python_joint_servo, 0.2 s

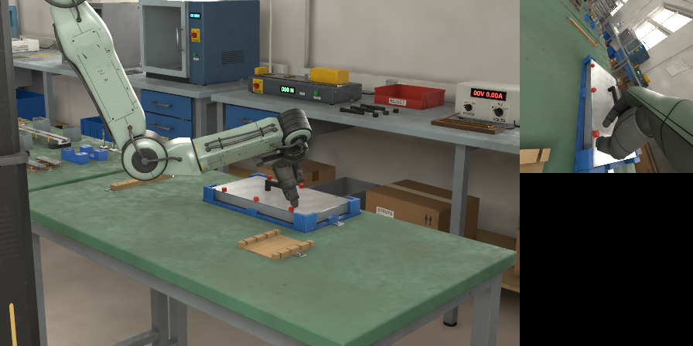R joints 25 16 90 44 -93 -93, 609 -77 77, 29 1 -96, 32 94 10, 11, tips 19 35 149, 21 78 150, 8 52 85, -14 49 79. Torso joints 751. Base. Camera -479 -1552 624, 54 80 -26, 83 -56 0
arm.servo_j([0.428, 0.275, 1.565, 0.773, -1.618, -1.625])
arm.gripper.move(0.011)
arm.move_thumb(0.019, 0.035, 0.149)
arm.move_index(0.021, 0.078, 0.150)
arm.move_middle(0.008, 0.052, 0.085)
arm.move_ring(-0.014, 0.049, 0.079)
torso.move(0.751)
base.move(0.000, 0.000, 0.000)

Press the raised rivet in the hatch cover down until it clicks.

arm.servo_j([0.400, 0.343, 1.517, 0.688, -1.708, -1.552])
arm.gripper.move(0.010)
arm.move_thumb(0.020, 0.035, 0.149)
arm.move_index(0.020, 0.077, 0.150)
arm.move_middle(0.008, 0.052, 0.088)
arm.move_ring(-0.014, 0.048, 0.079)
